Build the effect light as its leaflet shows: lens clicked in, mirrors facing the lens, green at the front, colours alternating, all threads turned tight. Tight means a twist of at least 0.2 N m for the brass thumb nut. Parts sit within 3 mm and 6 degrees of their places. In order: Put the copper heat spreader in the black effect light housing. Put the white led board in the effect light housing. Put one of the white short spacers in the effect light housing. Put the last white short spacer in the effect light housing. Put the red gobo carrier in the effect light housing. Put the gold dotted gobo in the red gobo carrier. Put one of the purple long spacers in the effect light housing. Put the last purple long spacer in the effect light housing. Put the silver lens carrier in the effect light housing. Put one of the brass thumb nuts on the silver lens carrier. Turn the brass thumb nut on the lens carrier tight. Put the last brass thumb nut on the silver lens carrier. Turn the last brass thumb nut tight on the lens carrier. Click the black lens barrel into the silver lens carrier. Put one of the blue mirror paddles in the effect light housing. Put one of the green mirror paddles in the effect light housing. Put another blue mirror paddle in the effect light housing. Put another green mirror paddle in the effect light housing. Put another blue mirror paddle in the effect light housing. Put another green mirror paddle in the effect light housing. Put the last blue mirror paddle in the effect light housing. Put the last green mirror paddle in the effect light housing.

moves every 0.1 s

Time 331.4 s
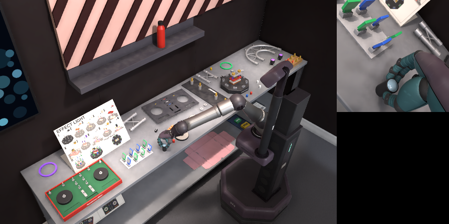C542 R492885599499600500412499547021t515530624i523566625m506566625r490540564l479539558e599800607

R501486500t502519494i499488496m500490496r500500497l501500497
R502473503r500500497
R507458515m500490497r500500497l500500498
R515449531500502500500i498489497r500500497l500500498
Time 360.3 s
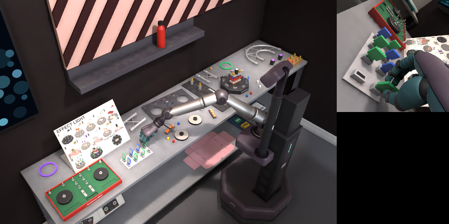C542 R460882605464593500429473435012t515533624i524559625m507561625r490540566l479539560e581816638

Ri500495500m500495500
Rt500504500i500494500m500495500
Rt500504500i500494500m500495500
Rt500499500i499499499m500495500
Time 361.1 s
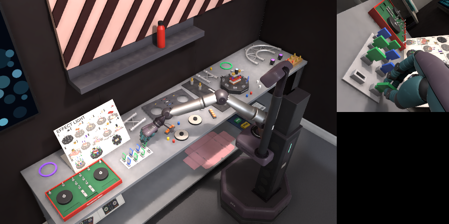C542 R460881605464593500429473435002t515537624i524554626m506554625r490540565l479539558e581816638

R502477501r500500497l501501497
R505469504r500500497l501500497
R513461513i498492497l500500498
R524454524500501500500r500500497l500500498
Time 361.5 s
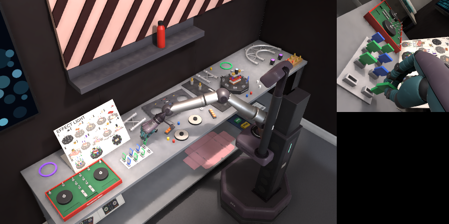C542 R461873606464593500429473435001t515537624i524553626m507554625r490540561l479539555e583812638

R535450536500502500500
R543448543500502500500r500501497l500501498
R547449549500503500500e549455520
R549451551e551459518
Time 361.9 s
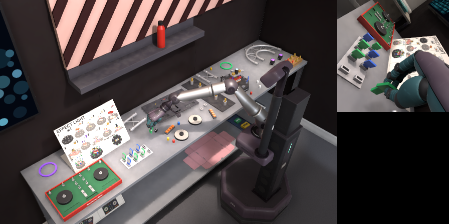C542 R472858619463593501428472436001t515537624i524553625m507554625r490541558l479540553e596798645

R549455551500503500500r499501498l500501498e550464516
R547461549e547470514
R540471541500502500500e539477510
R532481532r500502499
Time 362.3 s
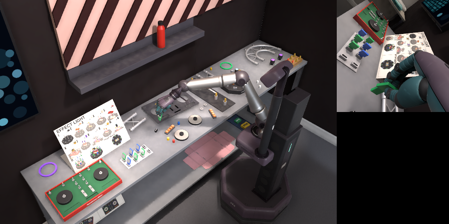C542 R487845634463593502426472438001t515537624i524553625m507554625r490541556l478541551e611788649

R520489520
hold
R505497504
hold
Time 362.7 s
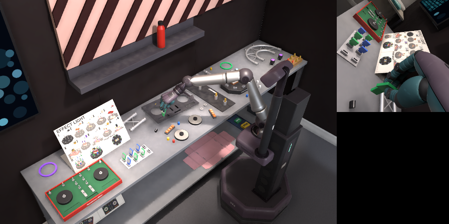C542 R491842639463593502426472439001t515537624i524553625m507554625r490543556l478541551e616785651

hold
hold
hold
B500497500
B500491500
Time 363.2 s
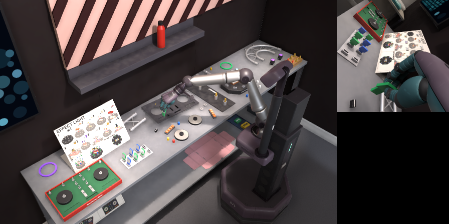C542 R492843640463593502426472439001t515537624i524553625m507554625r490543556l478541551e616785651

B500484500
B501477500
B501471500
B501465500
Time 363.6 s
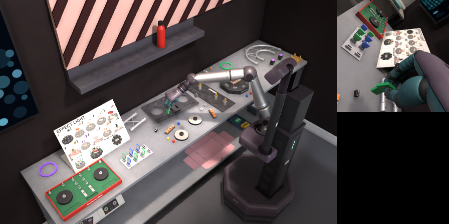C542 R500842647463593502426472439001t515537624i524553625m507554625r490543556l478541551e623785657

B501459501
B501454501
B501449500
B501444500
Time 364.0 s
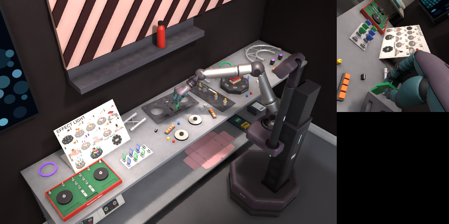C542 R515842660463593502426472439001t515537624i524553625m507554625r490543556l478541551e637785670

B502439501
B502436501
Rt503514495m499494497 B501433500
B501431500
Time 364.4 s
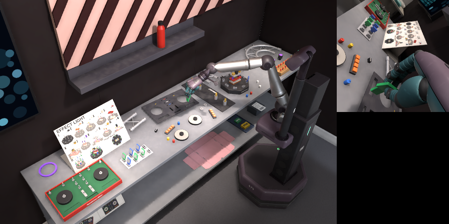C542 R536842679463593502426472439001t515537624i524553626m507554625r490543556l478541551e657785688

B502428500
B502427501
B502426501
B502426501
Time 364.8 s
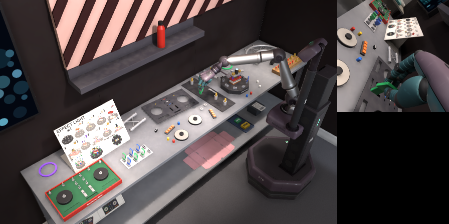C542 R559842699463593502426472438001t515537624i524553626m506554625r490543556l478541551e680785708

B502426500
B501426500
B501428500
B502430501
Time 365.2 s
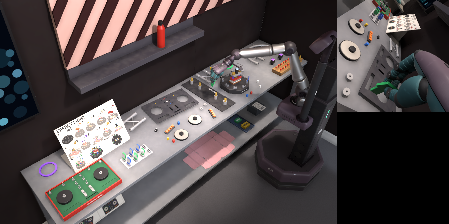C542 R582842720463593502426472438001t515537624i524553626m506554625r490543556l478541551e703785729

B502433501
B502437501
B501441500
B501444500
